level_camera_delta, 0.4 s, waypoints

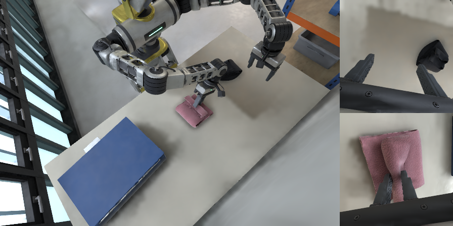R 45 845 439, -42 82 -38, -61 -57 -55, 20. L 307 702 506, -1 100 0, -64 -1 77, 85. Base. Camera 883, -10 90 42, 99 11 0

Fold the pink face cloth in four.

R506499505499500500512 L500500500
